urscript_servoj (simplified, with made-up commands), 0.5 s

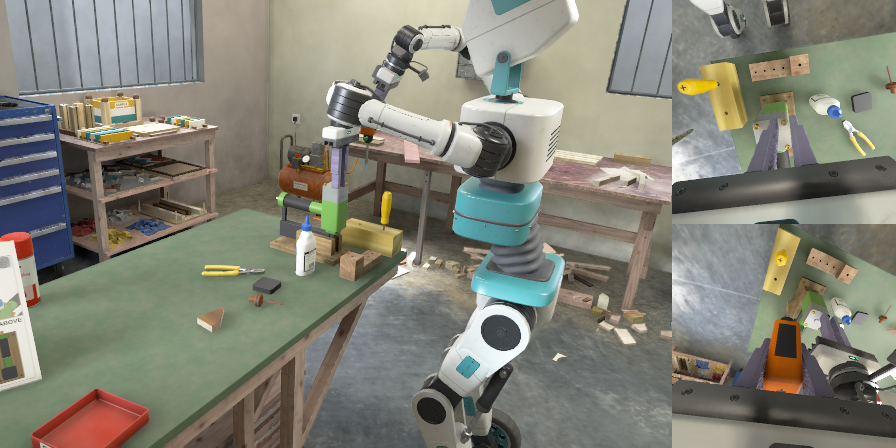R joints 137 20 -103 100 111 -78 67, 462 -28 1166, 41 7 -91, -17 99 0, 42. L joints 107 25 -100 90 -74 88 -119, 479 94 998, 0 0 -100, 5 100 0, 19. Torso joints 357. Base. Camera -213 1430 1429, 43 -83 -35, -88 -48 5
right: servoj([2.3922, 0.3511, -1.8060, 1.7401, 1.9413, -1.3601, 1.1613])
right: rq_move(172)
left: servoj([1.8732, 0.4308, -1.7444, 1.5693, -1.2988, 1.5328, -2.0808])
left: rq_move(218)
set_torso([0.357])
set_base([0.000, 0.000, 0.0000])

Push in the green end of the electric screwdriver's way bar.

right: servoj([2.3823, 0.2842, -1.7955, 1.6810, 1.9420, -1.3555, 1.1732])
right: rq_move(192)
left: servoj([1.8865, 0.4363, -1.7309, 1.5673, -1.2863, 1.5473, -2.0842])
